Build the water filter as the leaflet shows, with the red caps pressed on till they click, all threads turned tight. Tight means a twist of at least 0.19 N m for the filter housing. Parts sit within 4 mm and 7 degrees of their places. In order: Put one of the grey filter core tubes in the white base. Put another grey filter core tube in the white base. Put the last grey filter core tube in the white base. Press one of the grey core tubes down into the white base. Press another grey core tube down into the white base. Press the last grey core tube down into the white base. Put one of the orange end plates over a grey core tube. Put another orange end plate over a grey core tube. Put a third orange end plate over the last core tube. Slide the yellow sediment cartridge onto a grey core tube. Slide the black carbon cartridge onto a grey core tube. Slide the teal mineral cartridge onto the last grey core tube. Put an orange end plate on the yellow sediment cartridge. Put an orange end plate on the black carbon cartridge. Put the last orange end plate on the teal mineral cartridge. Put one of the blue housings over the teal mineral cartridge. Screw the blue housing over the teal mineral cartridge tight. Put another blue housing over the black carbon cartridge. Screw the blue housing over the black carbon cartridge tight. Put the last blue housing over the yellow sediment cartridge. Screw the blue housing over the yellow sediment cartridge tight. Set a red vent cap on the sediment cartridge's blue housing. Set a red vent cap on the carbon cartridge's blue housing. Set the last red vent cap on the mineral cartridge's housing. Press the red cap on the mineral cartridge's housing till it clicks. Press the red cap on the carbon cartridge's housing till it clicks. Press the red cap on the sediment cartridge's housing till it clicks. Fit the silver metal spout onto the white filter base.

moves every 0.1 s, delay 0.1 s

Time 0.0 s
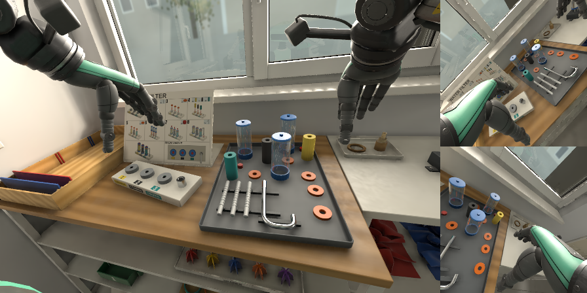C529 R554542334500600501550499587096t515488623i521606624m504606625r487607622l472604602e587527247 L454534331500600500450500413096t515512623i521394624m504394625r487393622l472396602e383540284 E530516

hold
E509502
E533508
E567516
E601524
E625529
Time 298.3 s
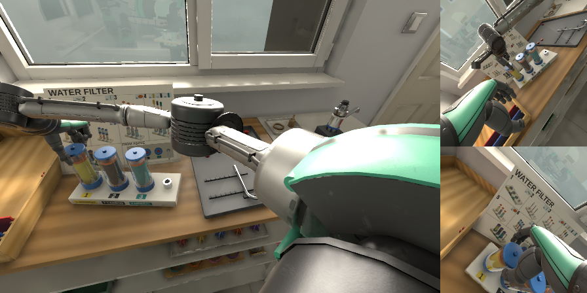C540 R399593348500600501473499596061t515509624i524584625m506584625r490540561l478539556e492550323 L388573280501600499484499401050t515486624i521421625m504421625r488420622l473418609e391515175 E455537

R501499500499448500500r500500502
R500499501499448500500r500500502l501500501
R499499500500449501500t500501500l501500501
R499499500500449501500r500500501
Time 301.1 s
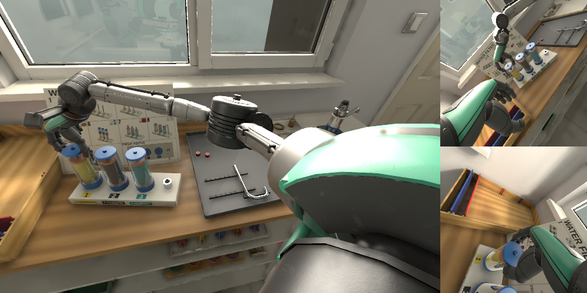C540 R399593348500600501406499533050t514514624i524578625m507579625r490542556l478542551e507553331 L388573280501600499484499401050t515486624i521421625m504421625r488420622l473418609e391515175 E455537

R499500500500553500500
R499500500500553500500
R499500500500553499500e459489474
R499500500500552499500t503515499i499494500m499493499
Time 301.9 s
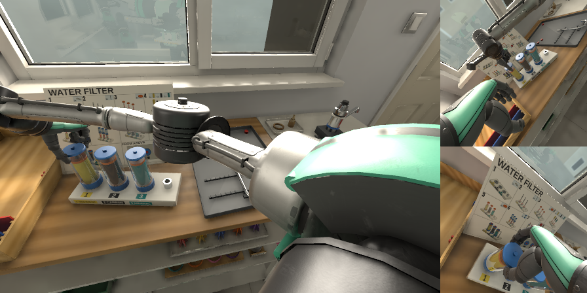C540 R399593348499600500513500599052t512512624i524578625m506579625r490542556l478541551e482549314 L388573280501600499484499401050t515486624i521421625m504421625r488420622l473418609e391515175 E455537

R501499499500502499500t501498500i500503500m500502500
R501500499500483499500t501496500i500504500m500504500
R502500501500474500500t500497500
R502500501499467500500i500502500r500499502l500499501
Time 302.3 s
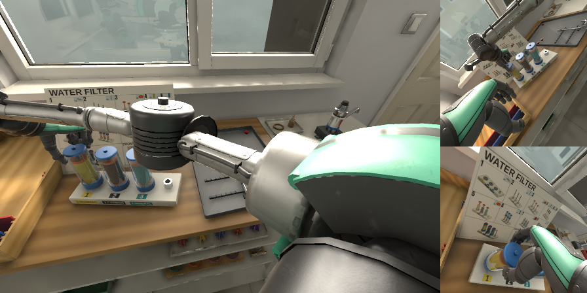C540 R399593348500600501520499598058t514510624i524582625m507582625r490542556l478541551e480547311 L388573280501600499484499401050t515486624i521421625m504421625r488420622l473418609e391515175 E455537

R501500500499458500500t501500500i500501500r500499504l500499504
R500500500500451500500i500501500l500499503e542505534
R501499500500448500500r500499506l501499505
R501499500499448500500l501500503
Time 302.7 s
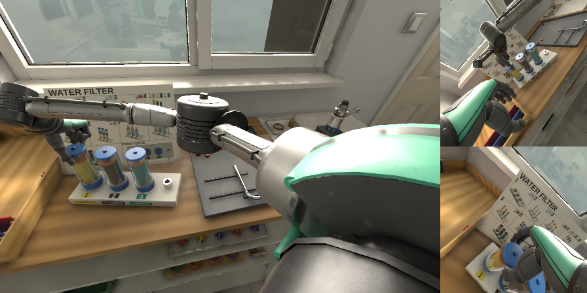C540 R399593348500600501465499594061t515508624i524584625m507584625r490541559l478540554e494550324 L388573280501600499484499401050t515486624i521421625m504421625r488420622l473418609e391515175 E455537

R500499500499448500500r500499505l500501503
R500499500499448501500r500500502l500500502
R500498500499449501500r500500502e511501505
R500499501499450501500
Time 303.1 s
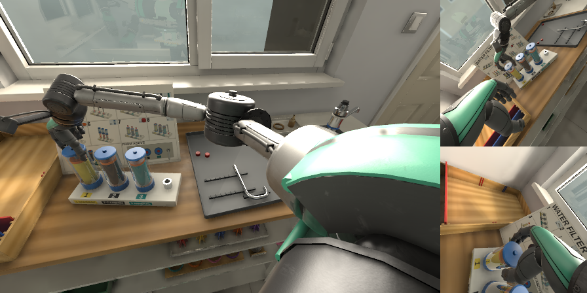C540 R399593348500600501411500546061t515508624i524584625m507584625r490540565l478540558e506552331 L388573280501600499484499401050t515486624i521421625m504421625r488420622l473418609e391515175 E455537

R499498501500450501500l501500501
R499500500499455501500t500505500i500496500m499496500l501499501
R499499499499465501500t500506500i500495500m499495500
R499499499500474500500i500495500m500495500
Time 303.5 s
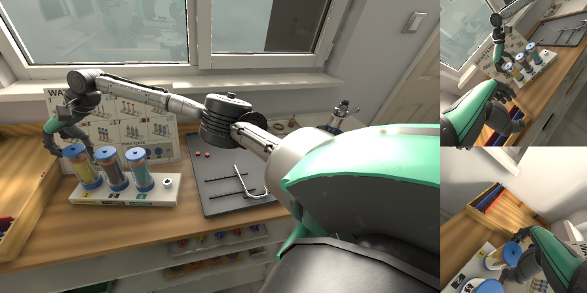C540 R399593348500600501402500480060t515509624i523584625m507584625r490540566l479540559e502552329 L388573280501600499484499401050t515486624i521421625m504421625r488420622l473418609e391515175 E455537

R499499500501479500500t501500500i501500500m500499500
R500499501501480500500t500506500i500498500m500498500r500500499
R500499500500484500500t500513499i500495500m500495499r500500497l500500498
R500500499500498500500t500517498i499491499m500493498l501500497
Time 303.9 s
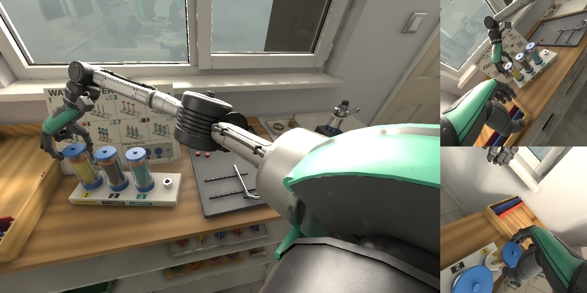C540 R399593348499600501414500449053t516513624i524581625m506580625r490540566l479539559e491548322 L388573280501600499484499401050t515486624i521421625m504421625r488420622l473418609e391515175 E455537

R500500499500512500500m500493498r500500497
R501500500500519500500t501519497i499490499m500492499r500500497l501501497
R501500500500520500500i499491499r500500497
R500500500500521500500r500500497l500500498e525505514
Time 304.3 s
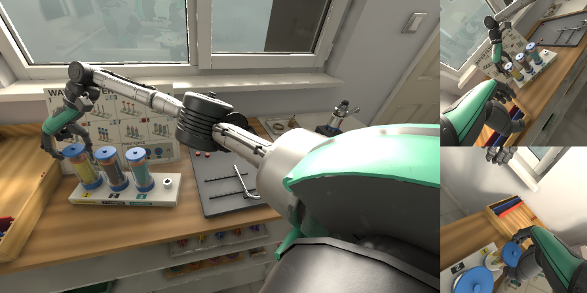C540 R399593348500600501410500456049t514514624i524579625m506578625r490540562l479539556e494550324 L388573280501600499484499401050t515486624i521421625m504421625r488420622l473418609e391515175 E455537

R500500500500530500500m500492498r500501497l500500498
R501500499500541500500t503517498l500500498
R501501499500549500500t503516498m500493498r500501497l500501498e519506509
R500500499500552500500i499492499
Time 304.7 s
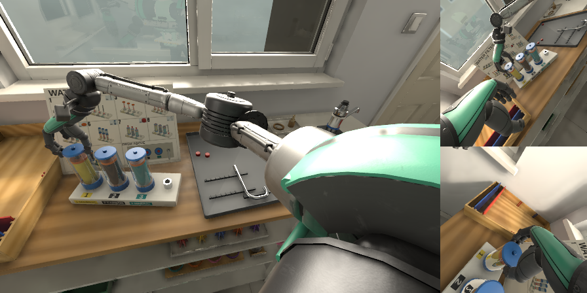C540 R399593348500600501400500497049t514515624i524579625m506578625r490541559l479540553e505551331 L388573280501600499484499401050t515486624i521421625m504421625r488420622l473418609e391515175 E455537

R500500499500553500500t503515498r500501498l500501499
R499500499500553500500m500493499l500501499
R499500500500553500500
R499500500500553500500r499501499
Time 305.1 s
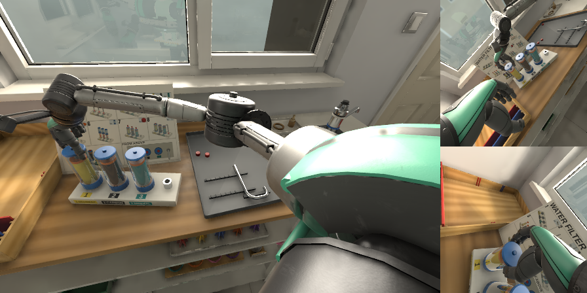C540 R399592348499600500423499564049t514514624i524579625m506578625r490542557l478541552e504552330 L388573280501600499484499401050t515486624i521421625m504421625r488420622l473418609e391515175 E455537

R499501499500553499500e460491474
R499500500500552499500t503514498i499493499m500495499
R499500500500545499500t502506500i500497500m500498500
R499500499500537499500t501500500i500501500m500501500r501499500
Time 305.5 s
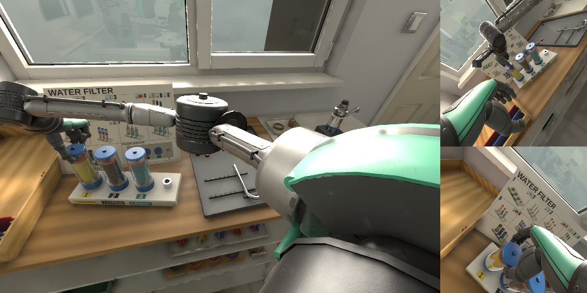C540 R399593348499600500486500599050t513514624i524578625m506578625r490542556l478541551e489549321 L388573280500600499484499401050t515486624i521421625m504421625r488420622l473418609e390515175 E455537

R499501499500531499500t501499500i500502500e466485462
R500501499500524499500t502499500i500503500m500502500
R500499500500504500500t501498500i500503500m500502500
R501499500500484500500t501496500i500505500m500505500r500500501
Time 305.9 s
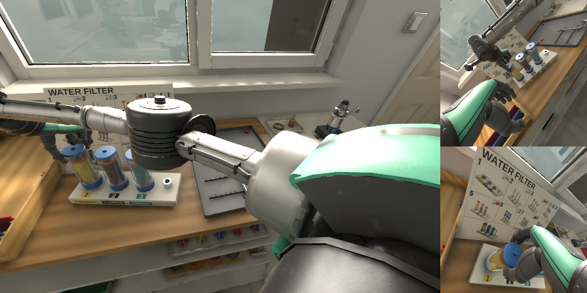C540 R399593348499600500530500595054t513511624i524580625m506580625r491541556l478541551e476545307 L388573280501600499484499401050t515486624i521421625m504421625r488420622l473418609e391515175 E455537

R503499501500474500500t501497500i500503500m500504500r500499504l500499501
R502499501500468499500l501498505
R501500500500459500500t501500500m500501500r500499506l500499504
R500500499500452500500l500499503
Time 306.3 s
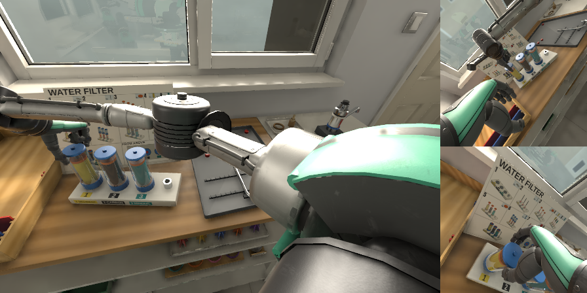C540 R399593348499600501500499600061t514509624i524584625m506585625r491540559l478540553e485547317 L388573280501600499484499401050t515486624i521421625m504421625r488420622l473418609e391515175 E455537

R501500499499448500500r500499503l500500502e541503529
R501499500499448500500r499500502
R501498501499448501500r499500502l500500502
R500499500499448501500
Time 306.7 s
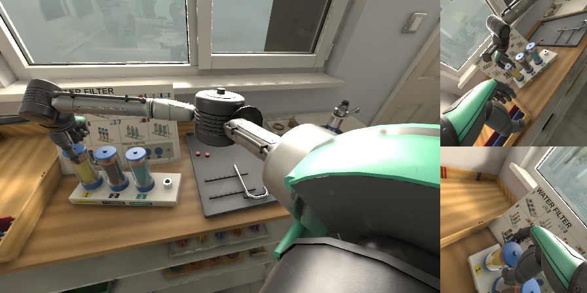C540 R399593348500600501435500576061t515509624i524584625m506585625r490539564l478540556e501549329 L388573280501600499484499401050t515486624i521421625m504421625r488420622l473418609e391515175 E455537

R499499500500449501500r500501502l500500502
R499499501500450501500
R499499501499451500500r500500501l501500501
R499499500499454500500t500504500i500496500m500496500
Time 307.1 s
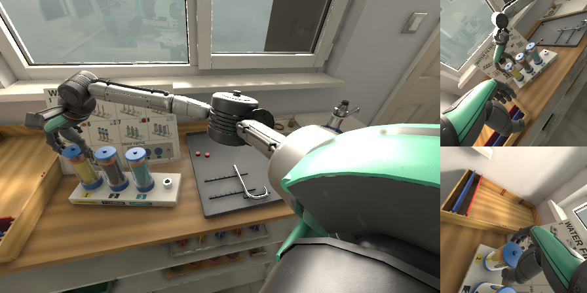C540 R399593348500600502401500514061t515509624i524584625m506585625r490540566l478540559e506552331 L388573280501600499484499401050t515486624i521421625m504421625r488420622l473418609e391515175 E455537

R499499500500464501500t500505500i500495500m500495500
R500499500500473501500t500505500i500495500m500495500
R500499500500478500500t500505500i500496500m500495500
R500500500500479500500i500498500m500498500r500500499
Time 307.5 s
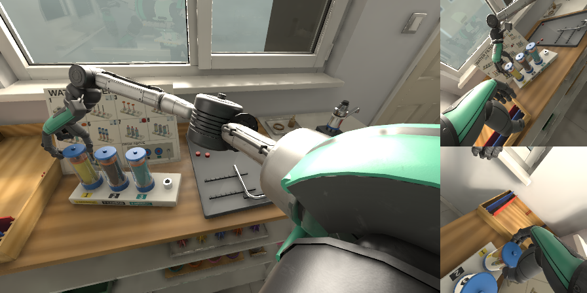C540 R399593348499600501407500462053t515512624i524580625m506580626r490540566l479540559e497551326 L388573280501600499484499401050t515486624i521421625m504421625r488420622l473418609e391515175 E455537

R500500500501482500500t500511499i499495500m500496499r500500497l500500498
R500500499501489500500t500517498i499492499m500493498
Rr500500497l501500497
R501499500500499500500t500519497i499491499m500492498r500500497
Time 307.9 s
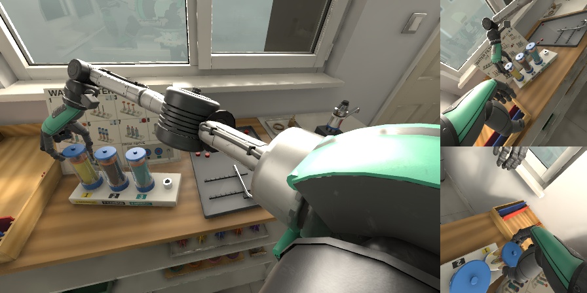C540 R399593348499600501419500441050t516514624i523579626m506579625r490540564l479540557e486545318 L388573280501600499484499401050t515486624i521421625m504421625r488420622l473418609e391515175 E455537

Rr500500497l501501498
Rr500500497l500500498
R500499500500502500500r500500497l500500498
R500500500500508500500
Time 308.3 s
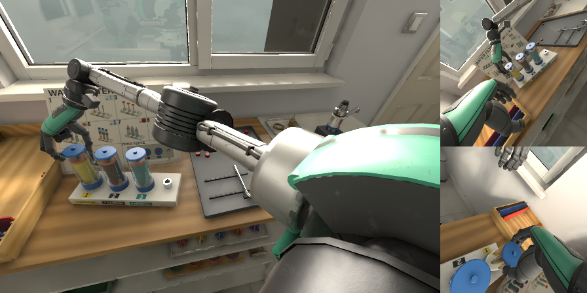C540 R399593348499600501420500440049t515514624i524579625m506579625r490540561l479540555e485544318 L388573280501600499484499401050t515486624i521421625m504421625r488420622l473418609e391515175 E455537

R500500500500515500500r500501497l500501498
R500500500500519500500e531513522
R500500500500520500500
R500500500500521500500i499491499r500501499l500501499
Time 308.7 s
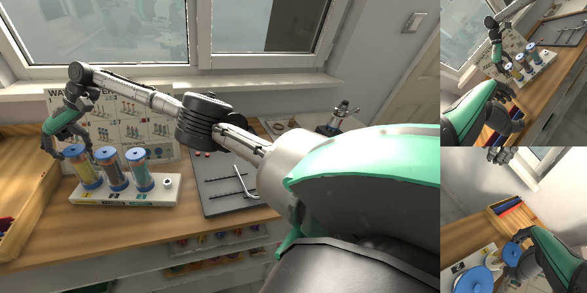C540 R399593348500600501410500455049t514514624i524578626m506578625r490540558l478541552e494549325 L388573280501600499484499401050t515486624i521421625m504421625r488420622l473418609e390515175 E455537

R500500500500529500500
R500500500500540500500t502517498r500501499l500501499
R500500500500548501500e520502510
R500500500499552501500
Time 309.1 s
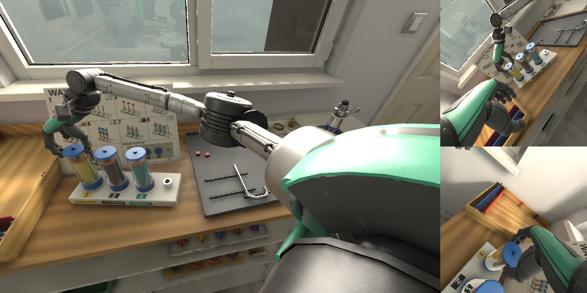C540 R399593348500600501400500495049t514514624i524578626m506578625r490541557l478542551e504551331 L388573280501600499484499401050t515486624i521421625m504421625r488420622l473418609e391515175 E455537

R500500500499553500500t502516498i499492499m500493499r499502499
R499500500500553500500
R499500500500553500500t503515498
R499500500500553500500i499493499m500494499
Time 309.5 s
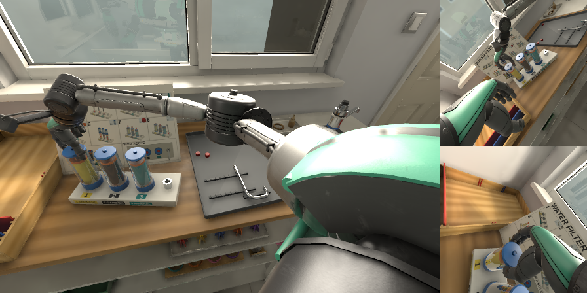C540 R399593348499600500422499563049t514514624i524578625m506578625r490543556l478542551e504551331 L388573280501600499484499401050t515486624i521421625m504421625r488420622l473418609e391515175 E455537

R499500500500553499500t503515498e460493474
R499500500500552499500t503513498i499494499
R499500500500546499500t501506500i500497500m500498500
R500500499500537499500t500501500i500501500m500501500
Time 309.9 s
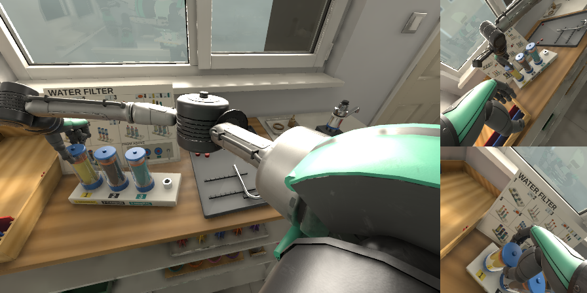C540 R399593348499600500484500599050t514513624i524578625m506578625r489543556l478542551e490549321 L388573280500600499484499401050t515486624i521421625m504421625r488420622l473418609e390515175 E455537

R500500499500532499500t501500500i500502500e466485462
R500500499500525499500t502499500i500503500m500502500
R500499499500505500500t502498500i500503500m500502500
R500500499500484500500t501497500i500504500m500504500
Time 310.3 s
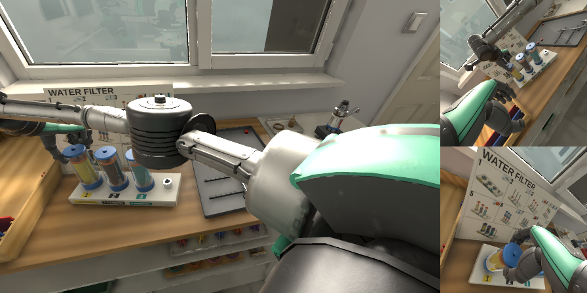C540 R399593348499600501530500596054t513511624i524580625m506580625r489543556l478542551e476544307 L388573280500600499484499401050t515486624i521421625m504421625r488420622l473418609e391515175 E455537

R502500501500473500500t501497500i500504500m500504500r500498504l501498503
R502499501499466500500l500499503
R501500500499457500500t501500500m500501500r500498507l500499504
R500500499500451500500r500500504l500499502
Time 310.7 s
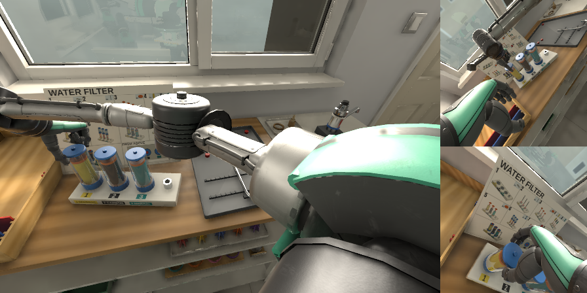C540 R399593348499600501498499600061t514509624i524584625m506585626r490541559l478541553e486547318 L388573280501600499484499401050t515486624i521421625m504421625r488420622l473418609e391515175 E455537

R501499500500448500500r500500504l501498504e541502529
R501499500500448500500l501499504
R501499501499448500500r500500502l501499503
R500499500499448500500r500500502
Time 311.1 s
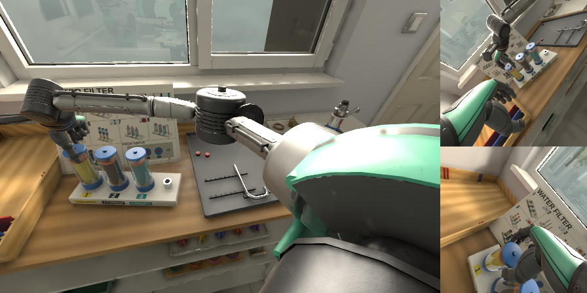C540 R399593348500600501433499574061t515509624i524585625m506585625r490541564l478539558e502548330 L388573280501600499484499401050t515486624i521421625m504421625r488420622l473418609e391515175 E455537

R499499501499449501500l500500501
R499499500499450501500r500499501
R499499501499451501500
R499499500499455501500t500505500i500496500m500495500
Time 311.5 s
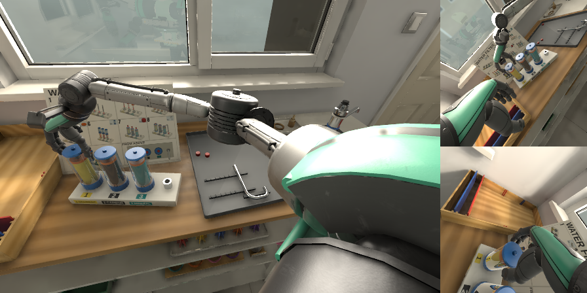C540 R399593348500600501401500512061t515509624i524585625m506585625r490541566l478539559e506551331 L388573280501600499484499401050t515486624i521421625m504421625r488420622l473418609e391515175 E455537

R500500500500466501500i500495500
R500500499500475501500t500505500i500495500m500495500
R500499500501480500500t500501500i499500500m500499500
R499499500501481500500t500506500i499498500m500498499r500500499l501500499
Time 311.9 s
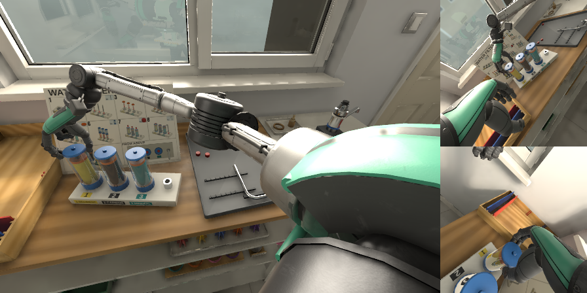C540 R399593348499600500408499462053t516512624i524580625m506580626r490540566l478539560e497550326 L388573280501600499484499401050t515486624i521421625m504421625r488420622l473418609e391515175 E455537

R499499500500482500500t500512499i499495500m500495499r500500497l501500497
R500500500500492500500t500518497i500492499m500493498
R500500499500506500500r500500497l501501497
R501500500501516500500t500519497i500491499m500492498r500500497l501501497e529513523
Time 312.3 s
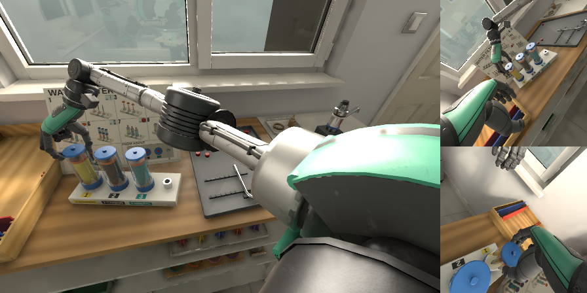C540 R399593348499600500418499443050t516514624i523579626m506578625r490540564l479539557e487545319 L388573280501600499484499401050t515486624i521421625m504421625r488420622l473418609e391515175 E455537

R501500500500519500500
R500500500500519500500t502518497r500500497l500500498
R500500499500521500500r500501497l500500498
R500500500500531500500
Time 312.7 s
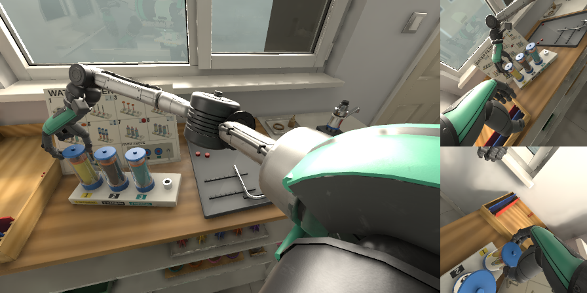C540 R399593348499600501407500464049t514514624i524579625m506578625r490540560l479540554e497550327 L388573280501600499484499401050t515486624i521421625m504421625r488420622l473418609e390515175 E455537

R500500500500541500500t503518498r500501498l500501498
R501500499500548500500e517501509
R500500499499551500500
R499500499499553500500t503517498i499492499m500493499r500501499l500501499
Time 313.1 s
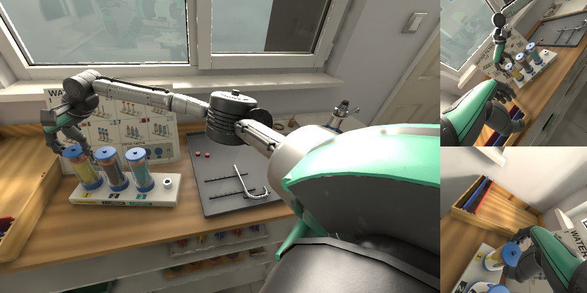C540 R399593348500600501401499516049t515515624i524579625m506578625r490541558l478541552e506551331 L388573280501600499484499401050t515486624i521421625m504421625r488420622l473418609e390515175 E455537

R499500499500553500500t503516498
R499500499500553500500t503515498i499493499
R499500499500553500500m500494499r499501499
R499501499500553499500t504515498i499494499e459491473
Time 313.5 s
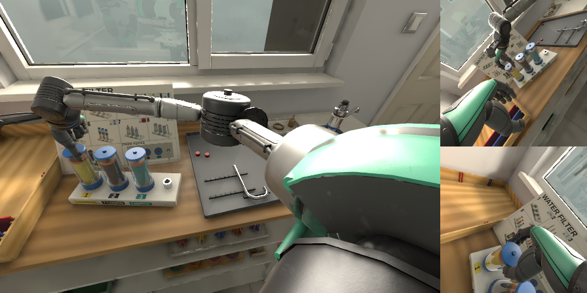C540 R399593348499600500437499578049t515514624i524578625m506578625r490542557l478542551e501550329 L388573280500600499484499401050t515486624i521421625m504421625r488420622l473418609e390515175 E455537

R499500499500552499500t503512499i499495500m500496500r500501499
R499500499500545499500t501505500i500498500m500498500r501500500
R499501499500536499500t501500500i500501500m500501500
R499501500500531499500t501499500i500501500m500501500e465486460
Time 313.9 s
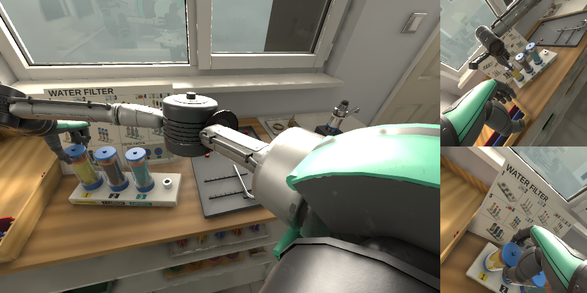C540 R399593348499600500502500600050t514513624i523579626m506578625r490542556l478542551e485548317 L388573280500600499484499401050t515486624i521421625m504421625r488420622l473418609e390515175 E455537

R499500500500521499500t502499500i500502500m500502500
R500499500500500500500t502498500i500503500m500502500
R501500499499481500500t501496500i500505500m500505500r500499501l500500501
R503500500499472500500t500497500r499499504l500499504
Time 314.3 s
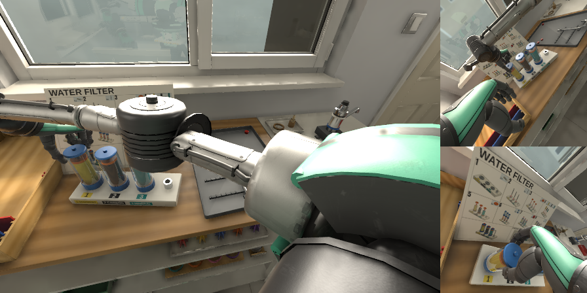C540 R399593348499600501527499596055t515511624i524581625m506581625r491542556l478542551e477544308 L388573280501600499484499401050t515486624i521421625m504421625r488420622l473418609e391515175 E455537

R502499500500465500500l500499503e534502536
R501499500500456500500r500499507l501498505
R500500500500450500500r500499505l500499503
R500499500499448500500t500501500r500499505l500500503
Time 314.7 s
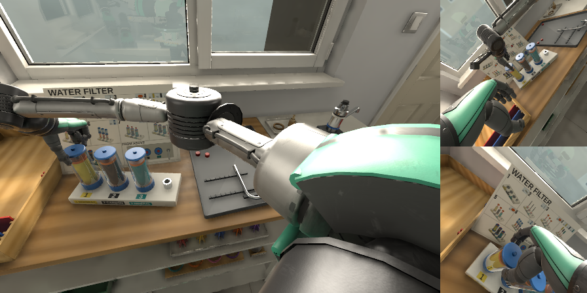C540 R399593348499600501478499598061t515508625i524584625m506585625r490541561l478540555e491546323 L388573280501600499484499401050t515486624i521421625m504421625r488420622l473418609e391515175 E455537

R501499500499448500500r500500502l500500502
R501499500499448500500
R500499500500448501500
R499499501500449501500l501500501
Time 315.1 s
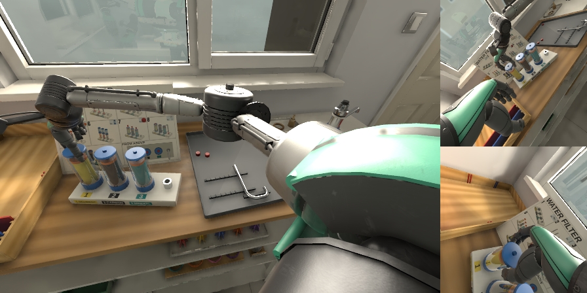C540 R399593347500600501419500558061t515509625i523585625m506585625r490540566l478540558e505548331 L388573280501600499484499401050t515486624i521421625m504421625r488420622l473418609e391515175 E455537

R499499501500451501500
R499499501499452500500
R500499500499457501500t500505500i500495500m500495500
R499499499500468501500
